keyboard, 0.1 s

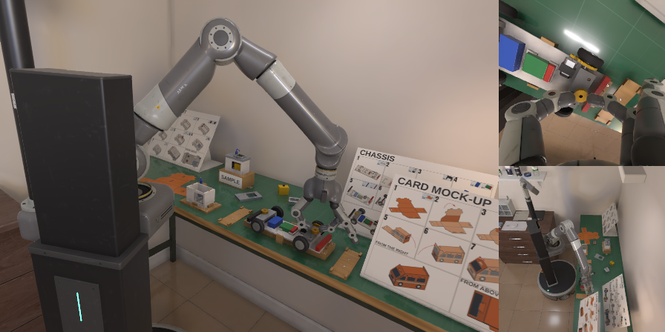R 237 476 820, -1 100 0, 98 1 -18, 18, tips 0 -23 158, 30 112 167, 0 18 160, -30 112 167. Base. Camera 539, 2 33 95, 100 -7 0

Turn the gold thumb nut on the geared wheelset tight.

> e11 x15 thumb 0 0 -1 ring 0 -3 2
